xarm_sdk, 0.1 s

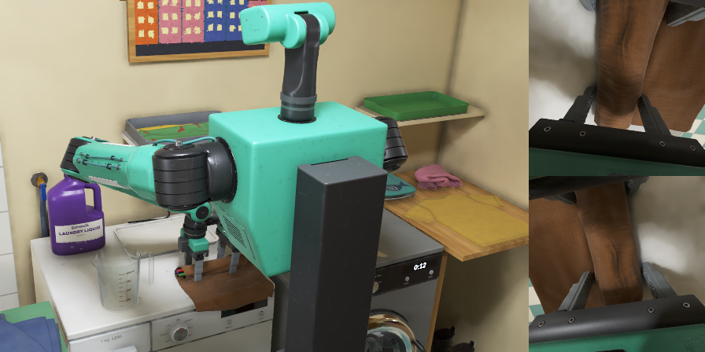R 495 -69 18, 0 13 -99, 100 0 0, 75. L 495 41 17, 1 3 -100, -100 3 -1, 66. Base. Camera -1005 691 991, 80 -47 -38, -49 -87 5
right.set_servo_cartesian([495.2, -69.5, 18.1, -179.8, -7.6, 89.7])
right.set_gripper_position(582)
left.set_servo_cartesian([495.0, 41.0, 17.2, -179.4, 1.9, -91.4])
left.set_gripper_position(510)
base.move(0.0, 0.0, 0.0)

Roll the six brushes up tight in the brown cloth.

right.set_servo_cartesian([495.5, -69.0, 15.2, -179.7, -7.5, 89.7])
left.set_servo_cartesian([495.5, 41.4, 15.4, -179.4, 1.8, -91.4])
